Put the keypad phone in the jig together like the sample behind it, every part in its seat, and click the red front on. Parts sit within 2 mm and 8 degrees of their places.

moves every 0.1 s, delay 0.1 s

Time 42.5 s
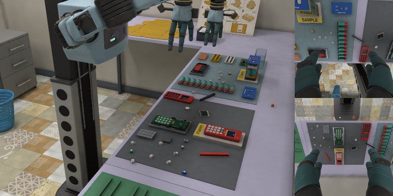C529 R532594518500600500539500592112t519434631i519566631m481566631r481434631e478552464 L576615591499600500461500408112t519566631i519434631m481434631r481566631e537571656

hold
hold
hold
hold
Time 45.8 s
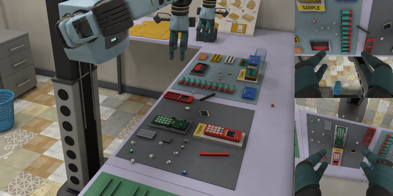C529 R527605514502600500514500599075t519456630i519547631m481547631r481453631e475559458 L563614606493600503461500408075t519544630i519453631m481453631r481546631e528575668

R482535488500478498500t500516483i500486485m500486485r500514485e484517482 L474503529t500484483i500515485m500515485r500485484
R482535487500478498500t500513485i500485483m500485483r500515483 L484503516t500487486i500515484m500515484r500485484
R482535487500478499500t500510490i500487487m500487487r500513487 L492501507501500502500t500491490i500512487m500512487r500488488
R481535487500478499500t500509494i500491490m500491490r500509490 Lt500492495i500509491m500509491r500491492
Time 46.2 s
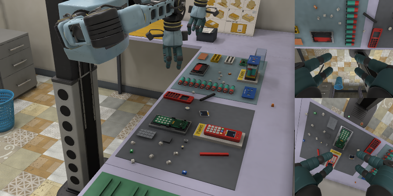C529 R521617510504600500487500599041t519472612i519530615m481530615r481470615e470565452 L556615614490599504461500408041t519527612i519470615m481470615r481529614e521578674

R481535487500478499500t500509497i500491494m500491494r500509494 Lt500491497i500508495m500508495r500492495
R481535487501478499500t500509499i500492497m500492497r500508497 Lt500490499i500509497m500509497r500491497
R480535487501478499500i500490499m500490499r500510499 Lt500493499i500510498m500510498r500491498
R480535487501478498500t500505500i500495500m500495500r500505500 Lt500495499i500509499m500509499r500492499
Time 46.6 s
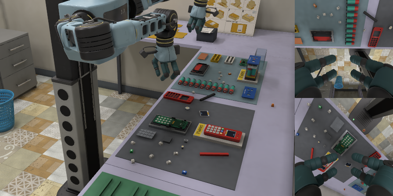C529 R515630506505600502459500591020t519483610i519519609m481519609r481481609e463572447 L556615614489599504461500408019t519516609i519481609m481481609r481519609e522578674

R480535487500479498500i500495500m500495500r500505500e477515489 Lt500495500i500505500m500505500
R480534487500479498500t500503498i500497498m500497498r500503498 Li500505500m500505500r500495500
R481535488501478499500t500507495i500490493m500490493r500510493 Lt500498499i500503498m500503498r500497498
R482536489501478499500t500501500i500498500m500498500r500502500 L499500500t500493495i500512492m500512492r500488493
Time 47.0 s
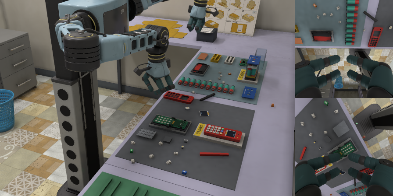C529 R509641502506600504440500580011t519487608i519515608m481515608r481486608e455577443 L556615614489599505461500408010t519512609i519486609m481486609r481514609e522578673

R483537490501478499500t500498501 Lt500497498i500504498m500504498r500496498
R485538492501478499500 Lt500494497i500508495m500508495r500492495
R487539494501478499500t500498501 Lt500504503i500496504m500496504r500504504
R490538496501478499500 Lt500504503
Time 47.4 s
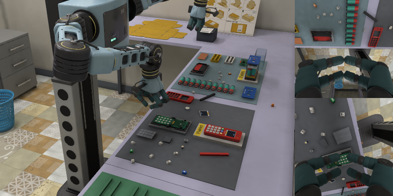C529 R504656499505600508419500559012t519485609i519514609m481514609r481486609e449583441 L556615614489599505461500408001t519509607i519492606m481492606r481508606e522578673

R492536498501479499500 Li500495504m500495504
R495529500501482499500
R496522501501486499500
R497513501500491499500
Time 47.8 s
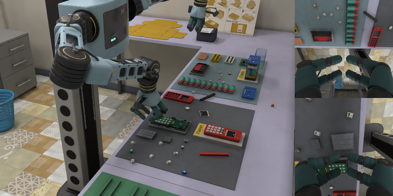C529 R502665499504599510409500541013t519485609i519514609m481514609r481486609e449587441 L557615614489599505461500408007t519512609i519488609m481488609r481512609e522578673

hold
hold
hold
hold
hold
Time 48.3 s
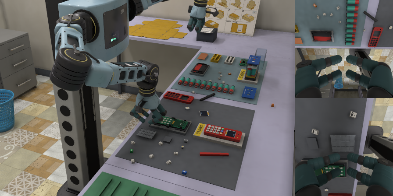C529 R502666499504599510408500539013t519485609i519514609m481514609r481486609e449588442 L556615614489599505461500408007t519512609i519488609m481488609r481512609e522578673

L498499500
R499499500
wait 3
R498514495e501500500
R497528492
R496531492500500501500
R497524496
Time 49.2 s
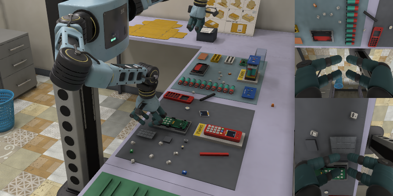C529 R502672497504599510408500539013t519485609i519514609m481514609r481486609e449589442 L556615614489599505461500408007t519512609i519488609m481488609r481512609e522578674

R498512498500500500500
R499505500
R499501500
hold
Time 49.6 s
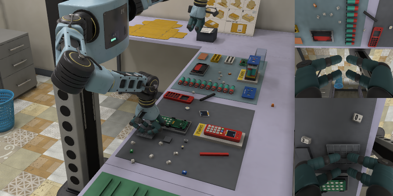C529 R501676497504599510408500539012t519485609i519514609m481514609r481486609e450590442 L556615614489599505461500408007t519512609i519488609m481488609r481512609e522578674

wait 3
Ri500501500
hold
hold
R499490500t500502501i500498501m500498500r500502500
R501480502t500505500i500496500m500495500r500505500
R507471508t500505500i500495500
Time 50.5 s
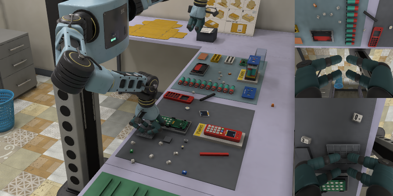C529 R501675497504599510408500539011t519486609i519514609m481513609r481487609e449589442 L556615614489599505461500408007t519512609i519488609m481488609r481512609e522578674

R514470518t500505500i500495500m500495500r500505500
R525476529t500505500i500495500m500495500r500505500
R532486538t500505500i500495500m500495500r500505500
R536497542t500504500i500495500m500496500r500504500
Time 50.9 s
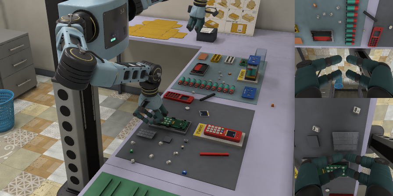C529 R507666503504599509408500539000t519493609i519508609m481508609r481492609e459587444 L556615614489599505461500408007t519512609i519488609m481488609r481512609e522578673

R533505541t500502498i500497498m500497498r500503498e553505526
R524512530i500497498m500497498r500503498
R513516518t500502498i500497497
R505513507i500497498m500497498r500503498
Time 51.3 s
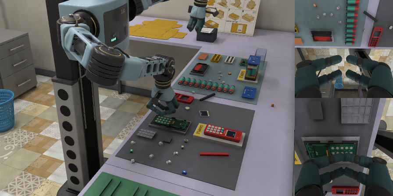C529 R518668515503600509408499539000t519494609i519507609m481506609r481494609e473589452 L557615614489599505461500408007t519512609i519488609m481488609r481512609e522578674

hold
hold
Ri500498498
Rt500501499
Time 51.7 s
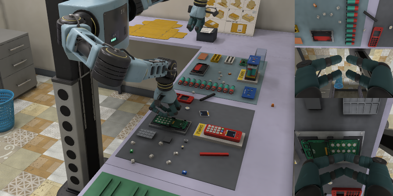C529 R519670516504599510408500539000t519494609i519507609m481506609r481494609e474590452 L556615614489599505461500408007t519512609i519488609m481488609r481512609e522578674

Rm500498498
R497496498t500500499i500499499m500499498r500501498
R494488495t500496500i500503500m500503499r500497499
R487484487t500492500i500507500m500508500r500492500
R478485476t500491500i500508500m500508500r500491500 L498499500
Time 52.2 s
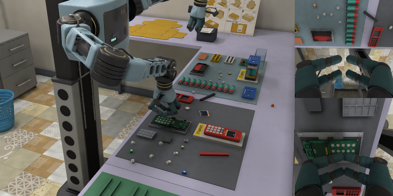C529 R517667515504599510408500539002t519491609i519509609m481509609r481491609e472589451 L556615614489599505461500408007t519512609i519488609m481488609r481512609e522578674

R470491465t500494500
R464497459r500497500
R467503462
R474509471t500501500i500500501
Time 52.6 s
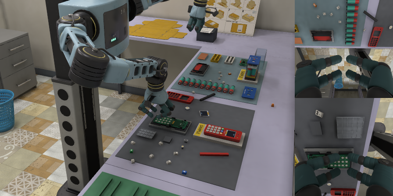C529 R507665503505599510408500539014t519485609i519515609m481515609r481485609e455587443 L556615614489599505461500408007t519512609i519488609m481488609r481512609e521578674

R484511483i500499500
R492508492
hold
hold
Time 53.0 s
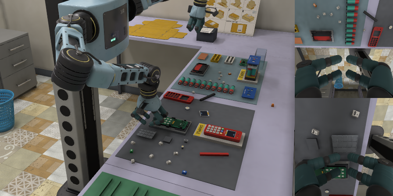C529 R503668498504599510408500539012t519486609i519514609m481515609r481485609e450588442 L556615614489599505461500408007t519512609i519488609m481488609r481512609e522578674

hold
R496510497500501500500
R494521494
R494525493
R496520496
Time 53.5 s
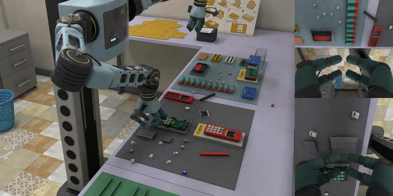C529 R502674497504599510408500540012t519486609i519514609m481515609r481485609e449590442 L556615614489599505461500408007t519512609i519488609m481488609r481512609e522578674

R498511499e504501501
R499505500
hold
hold
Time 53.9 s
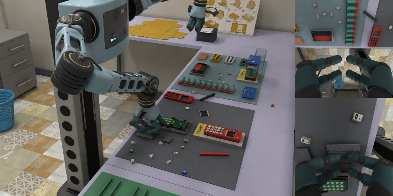C529 R501676497504599510408500540012t519486608i519514609m481515609r481485609e450590442 L556615614489599505461500408007t519512609i519488609m481488609r481512609e522578674

Rt500499501i500501501
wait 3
Ri500502501
hold
Rt500498502i500502502
R499497500t500504501i500496501m500495500r500505500
R499488500
R502478503t500505500i500495500r500505500
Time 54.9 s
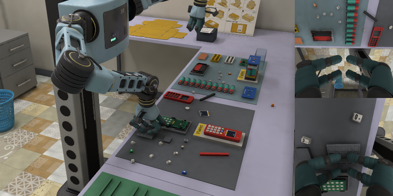C529 R501674497504599510408500540006t519489609i519511609m481511609r481489609e449590442 L556615614489599505461500408007t519512609i519488609m481488609r481512609e522578674

R508470511t500505500i500495500m500495500r500505500
R517470521t500505500i500495500m500495500r500505500
R527478533t500505500i500495500m500495500r500505500
R534489540t500501500i500499500m500499500r500501500
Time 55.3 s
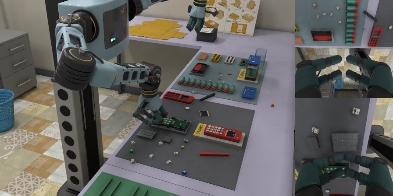C529 R508666504504599510408500540000t519494610i519507610m481507609r481493609e455587443 L556615614489599505461500408007t519512609i519488609m481488609r481512609e522578674

R536500543500499500500t500503498i500496497m500497498r500503498e558503525
R531507538m500497498r500504498
R521514526r500503498
R510516515i500497498
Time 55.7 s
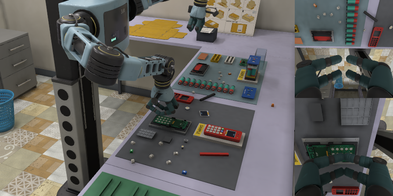C529 R518668516503600509408499539000t519495609i519507609m481507609r481494609e473589451 L556615614489599505461500408007t519512609i519488609m481488609r481512609e522578674

R503512505
Rt500501499
hold
hold
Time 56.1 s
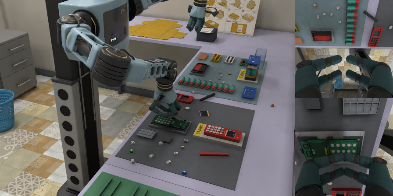C529 R518670516504599510408500539000t519494609i519507609m481507609r481494609e474591452 L556615614489599505461500408007t519512609i519488609m481488609r481512609e521578674

R496492497m500498499
R492485492t500499499i500500499m500500499r500500499
R483482481t500494500i500504500m500504500r500495500
R473486471t500491500i500508500m500508500r500492500
R465493462t500492500i500508500r500492500
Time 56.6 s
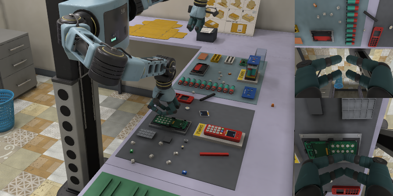C529 R514666512504599510408500539004t519489609i519510609m481510609r481490609e467588448 L556615614489599504461500408007t519512609i519488609m481488609r481512609e521578674

R462498459
R468502465
R476505474i500501500r500499500
R486505485t500501500
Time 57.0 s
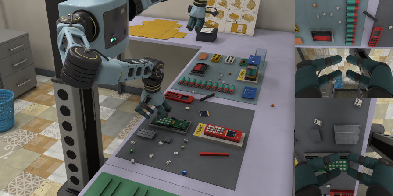C529 R504665500504599510408500539014t519485609i519515609m481514609r481485609e450587442 L556615614489599505461500408007t519512609i519488609m481488609r481512609e521578674

Ri500499500
hold
R499500500500501500500
hold
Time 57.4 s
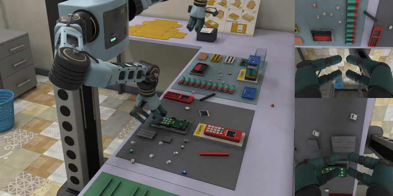C529 R502666498504599510408500539013t519486609i519515609m481515609r481485609e448587441 L556615614489599505461500408007t519512609i519488609m481488609r481512609e522578674

hold
hold
R499505499
R499511498500499500500
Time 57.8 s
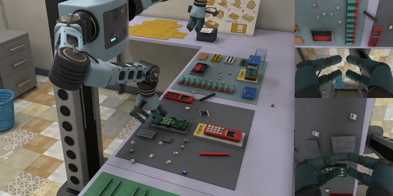C529 R502667498504599510408500540013t519486609i519514609m481515609r481485609e448587441 L556615614489599505461500408007t519512609i519488609m481488609r481512609e522578674

R499523497e507505502
R500531498
R500530498
R499523499
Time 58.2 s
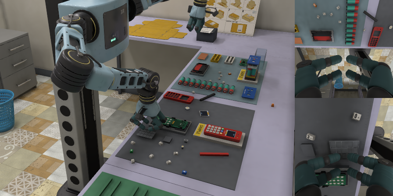C529 R502676497504599510408500539013t519486609i519514609m481515609r481485609e451590442 L556615614489599505461500408007t519512609i519488609m481488609r481512609e522578674

R498513500
Rt500498502i500502502
Rt500497504i500503504
Ri500504505
